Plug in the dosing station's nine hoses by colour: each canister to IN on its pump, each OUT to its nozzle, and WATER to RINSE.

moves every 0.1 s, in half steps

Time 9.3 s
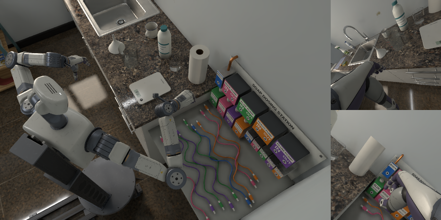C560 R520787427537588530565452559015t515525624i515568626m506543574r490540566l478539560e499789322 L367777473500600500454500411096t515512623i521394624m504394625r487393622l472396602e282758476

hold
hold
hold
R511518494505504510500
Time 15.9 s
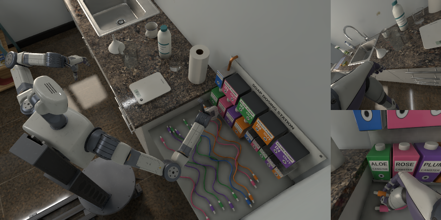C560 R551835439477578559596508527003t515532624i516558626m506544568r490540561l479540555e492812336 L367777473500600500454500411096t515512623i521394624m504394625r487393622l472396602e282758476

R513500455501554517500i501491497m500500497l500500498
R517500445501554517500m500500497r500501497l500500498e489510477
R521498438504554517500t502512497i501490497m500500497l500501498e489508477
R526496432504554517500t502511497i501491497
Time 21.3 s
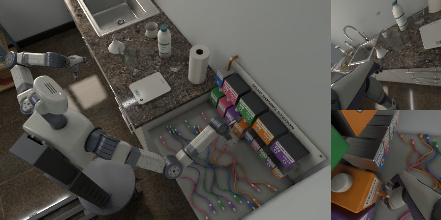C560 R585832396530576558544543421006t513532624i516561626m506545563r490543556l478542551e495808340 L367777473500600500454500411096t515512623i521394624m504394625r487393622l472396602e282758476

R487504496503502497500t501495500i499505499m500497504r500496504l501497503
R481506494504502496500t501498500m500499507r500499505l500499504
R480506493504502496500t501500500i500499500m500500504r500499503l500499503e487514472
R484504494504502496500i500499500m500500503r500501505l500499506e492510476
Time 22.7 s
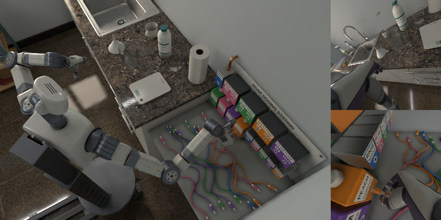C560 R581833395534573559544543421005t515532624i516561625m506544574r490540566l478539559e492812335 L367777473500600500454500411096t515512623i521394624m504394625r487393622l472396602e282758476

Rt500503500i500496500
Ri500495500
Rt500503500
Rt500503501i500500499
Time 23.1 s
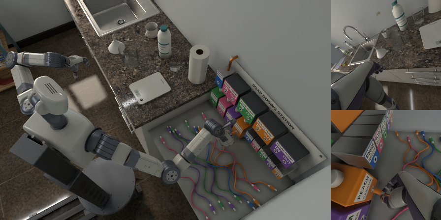C560 R581833395534573559544543421000t515535624i516557626m506544574r490540566l478539559e492812335 L368777473500600500454500411096t515512623i521394624m504394625r487393622l472396602e282758476

Rt500503501i500501500
R501500501
R503500503t500505498i501492498m500500499
R506498505t501508496i502487496m501500497r500500497l501501497
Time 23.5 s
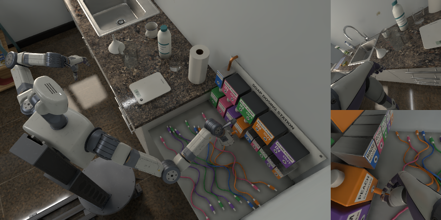C560 R581833395534573559544543421000t515537625i516558626m506544574r490540566l478539559e492812335 L367777473500600500454500411096t515512623i521394624m504394625r487393622l472396602e282758476

R509496508t501508497i502488497
R512494511t501509497m500500497r500500497
R515492513t502510497i502487496m500500497r500500497l501501498
R516494515t502512497i502485495m500500497l501501498
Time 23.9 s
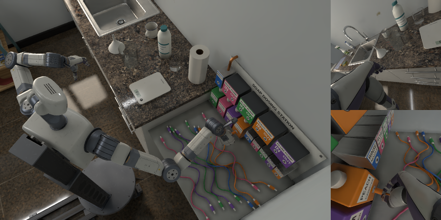C560 R582833395534574558543543421000t514538624i516557626m506544570r490540562l479540556e493811337 L367777472500600500454500411096t515512623i521394624m504394625r487393622l472396602e282758476

R518494516t503513496i503483494m500500497r500500497l500500498
R518494519t503514495i504481493m500500497r500500497l500500498
R520494520t503516494i504478492m500500497l500500498
Rm500500497r500501497l500501498
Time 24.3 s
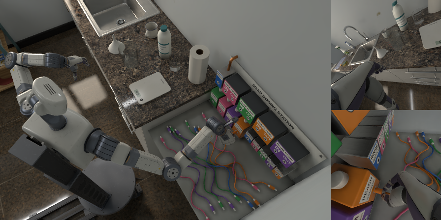C560 R582833396533575557542543420000t514541624i518559627m506544566r490540559l479540553e494810339 L367777472500600500454500411096t515512623i521394624m504394625r487393622l472396602e282758476

Ri502477491m500500497l500501498
Rm500500497
hold
Rt501515494m500501498r499501499l500501499
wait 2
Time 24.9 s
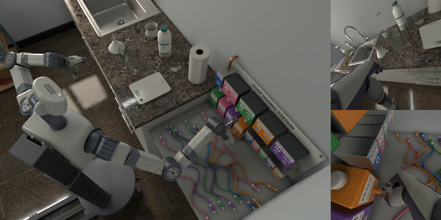C560 R582833396533575557541543420000t516540624i520558627m506545563r490542557l478542551e494810339 L367777472500600500454500411096t515512623i521394624m504394625r487393622l472396602e282758476

R512494513
R505496507
R501500501
R500500497
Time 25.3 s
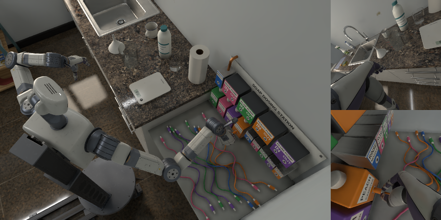C560 R582833395534574558542543420000t517540624i521557627m506545562r490542556l478542551e493811337 L367777472500600500454500411096t515512623i521394624m504394625r487393622l472396602e282758476

hold
R501498501
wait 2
R500500500500500500500
L501500501
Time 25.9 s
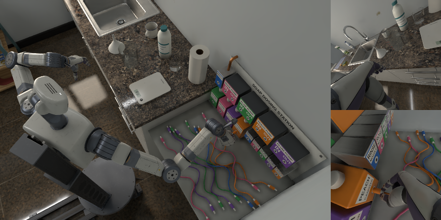C560 R582833395534574559543543421000t518538624i522556627m506545562r490542556l478542551e493811336 L367777473500600500454500411096t515512623i521394624m504394625r487393622l472396602e282758476

hold
hold
R501498501t499516494i497481492m500500501r500501500
R501498501500498497500t498507497i496489495m500499504r500500503l501498502
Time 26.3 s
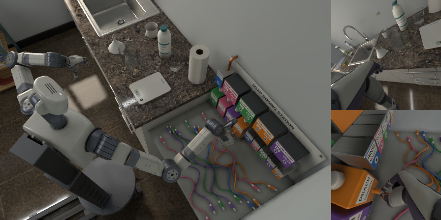C560 R582833395534574559543543421000t517538624i520556627m506545563r490542556l478542551e493811337 L368777473500600500454500411096t515512623i521394624m504394625r487393622l472396602e282758477

R501498499t498494499i496503498m500499506r500499504l501498506
Rt499487500i498512499m500498508r500498508l501498505
Rt499487500i497514499m500500506r500499504
Rm500501504l500500502
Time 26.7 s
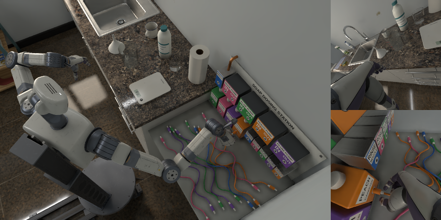C560 R582833395534573559544543421014t515526624i516567625m506543571r490540563l479540556e493811336 L368777473500600500454500411096t515512623i521394624m504394625r487393622l472396602e282758477

Rt500497500i499504500m500500502r500500502l500500502
Rm500500502
R497492495r500500502l500500502
R486474480m500500502r500500502
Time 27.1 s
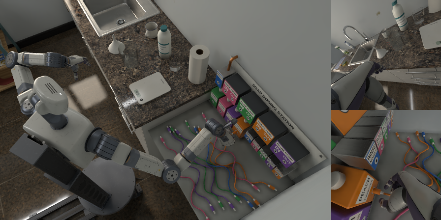C560 R581832394534573559544543421016t515525624i515569625m507544573r490540565l478540559e492811336 L368777473500600500454500411096t515512623i521394624m504394625r487393622l472396602e282758477

R481450461497494500500
R486424455490480502500l501499501
R499408453482466502500
R510406458475454504500
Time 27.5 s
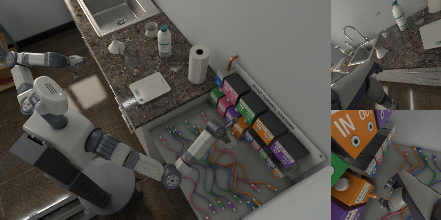C560 R579819386527577558553538424016t515525624i515569625m507543574r490540566l479539560e494805328 L368777473500600500454500411096t515512623i521394624m504394625r487393622l472396602e282758477

R519416461472450502500e531418469
R523422459472448499500
R523432453470446497500
R524440449470446495500
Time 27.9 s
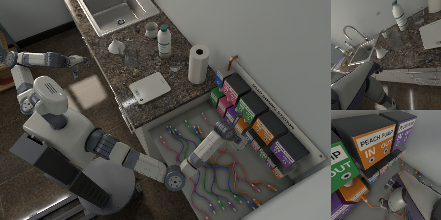C560 R582804377507588547578525442016t515525624i515569625m507544574r490540566l479539560e499790322 L368777473500600500454500411096t515512623i521394624m504394625r487393622l472396602e282758477

R524450446471448493500
R524458443471448490500
R525466442471448487500
R526474438471448485500
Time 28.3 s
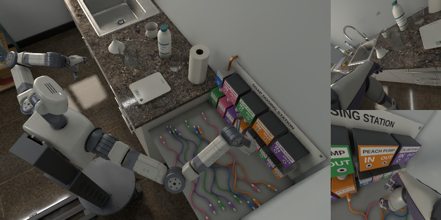C560 R586795365498596528595510471016t515525624i515569625m507544574r490540566l479539560e500782318 L368777473500600500454500411096t515512623i521394624m504394625r487393622l472396602e282758477

R526482438471450485500
R528490436469452483500
R529496435469452480500
R530504436468452479500
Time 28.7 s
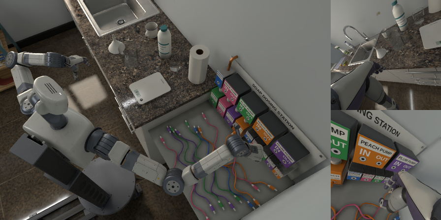C560 R592792351503600508600497504016t515525624i515569625m507544574r490540566l479539560e499782316 L368777473500600500454500411096t515512623i521394624m504394625r487393622l472396602e282758476

R532510434466452478500
R533516436466456478500
R533522436465458476500
R536526438463458475500
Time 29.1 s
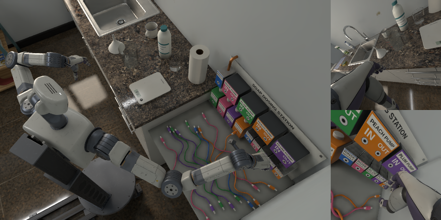C560 R599795337519597488592487537016t515525624i515569625m507544574r490540566l479539560e497786314 L368777473500600500454500411096t515512623i521394624m504394625r487393622l472396602e282758476

R538530440460460475500
R541534442460462475500
R541536445459462474500
R544540448457464473500
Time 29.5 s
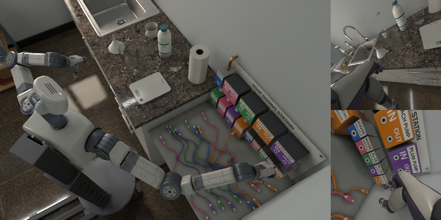C560 R608801324540586470575487564016t515525624i515569625m507544574r490540566l479539560e496788313 L368777473500600500454500411096t515512623i521394624m504394625r487393622l472396602e282758477

R545544452456468474500
R549546458456472474500
R547550472462476477500
R538558496475484486500
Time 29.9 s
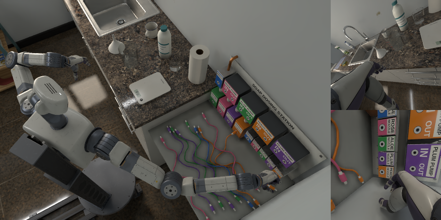C560 R619811315562565457558498581016t515525624i515569625m507544574r490540566l479539560e496789313 L368777473500600500454500411096t515512623i521394624m504394625r487393622l472396602e282758477

R525554514487494494500
R514532515
R505510507
hold
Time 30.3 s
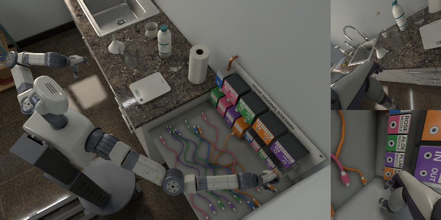C560 R622817317564563455557500582016t515525624i515569625m507544574r490540566l479539560e498789317 L368777473500600500454500411096t515512623i521394624m504394625r487393622l472396602e282758477

hold
hold
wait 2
R499500501
hold
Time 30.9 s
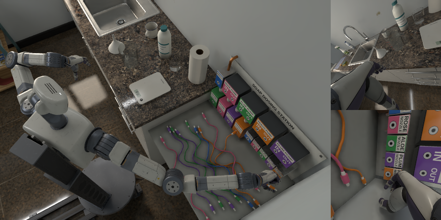C560 R622817317564563455557500582016t515525624i515569625m507544574r490540566l479539560e498789317 L368777473500600500454500411096t515512623i521394624m504394625r487393622l472396602e282758477

hold
hold
R500504500 L500502500
R500514500e498510496 L500514500e500514500
R500530500e500528494 L500532500e500532500
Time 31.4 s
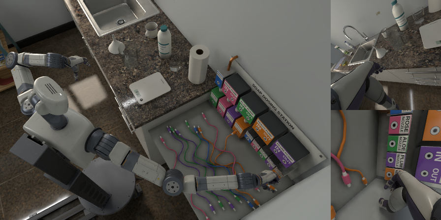C560 R621819317564563455557500582016t515525624i515569625m507544574r490540566l479539560e497789317 L368779473500600500454500411096t515512623i521394624m504394625r487393622l472396602e282759476

R500546500e500544497 L500546500e500546500
R501554501e500550503 L500554500e499550499
R501554501e500548503 L500554500e499550499
R500550500e499548501 L500550500e499548499
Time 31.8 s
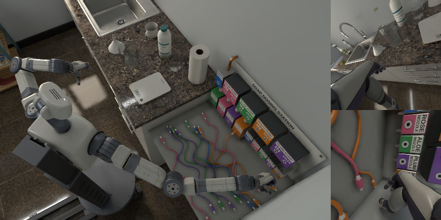C560 R622830317564563455557500582016t515525624i515569625m507544574r490540566l479539560e497799317 L368790473500600500454500411096t515512623i521394624m504394625r487393622l472396602e282769476

R500540500e499544499 L500540500e501542501
R500526500e500536497 L500526500e504534501
Re500516497
hold
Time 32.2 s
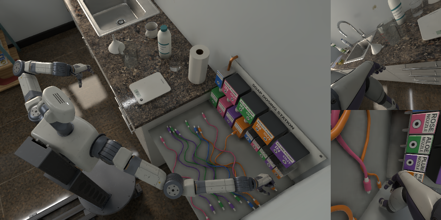C560 R622834317564563455557500582016t515525624i515569625m507544574r490540566l479539560e498806316 L368795473500600500454500411096t515512623i521394624m504394625r487393622l472396602e282775477

hold
hold
hold
hold
Re499508507
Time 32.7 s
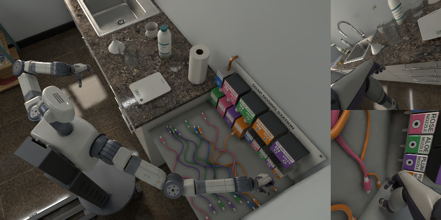C560 R622834317564563455557500582016t515525624i515569625m507544574r490540566l479539560e498806316 L368794473500600500454500411096t515512623i521394624m504394625r487393622l472396602e282775477

Re499516516
Re503520521
Re501518520
hold
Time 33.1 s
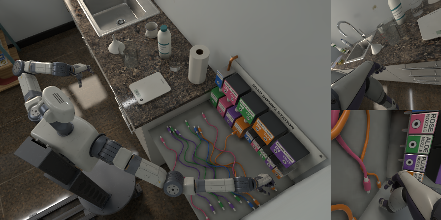C560 R622834317564563456557500582016t515525624i515569625m507544574r490540566l479539560e498809320 L368795473500600500454500411096t515512623i521394624m504394625r487393622l472396602e282775477

hold
hold
R514512518501498501500
R526524531503498503500
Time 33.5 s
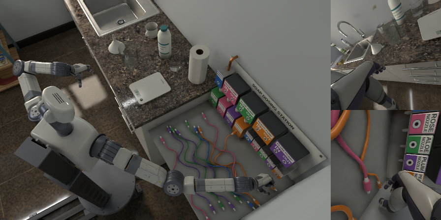C560 R622835318564563456556500583016t515525624i515569625m507544574r490540566l479539560e499808322 L368794473500600500454500411096t515512623i521394624m504394625r487393622l472396602e282775477

R523532526
R509534511
R500526500
R499516499
